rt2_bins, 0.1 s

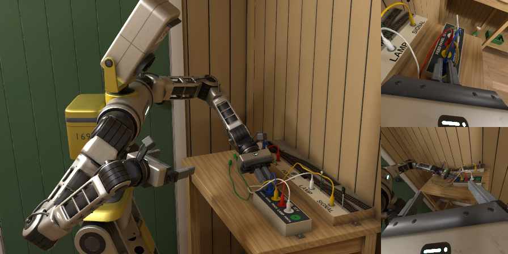R 222 -280 280, 55 82 -18, 81 -57 -14, 110. L 490 20 67, 43 -73 -53, -86 -50 -1, 11. Base. Camera 392 -1587 872, -9 93 -35, 100 8 -3

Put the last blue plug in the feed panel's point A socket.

0 128 128 128 128 128 128 0 128 128 125 128 128 128 255 128 128 128
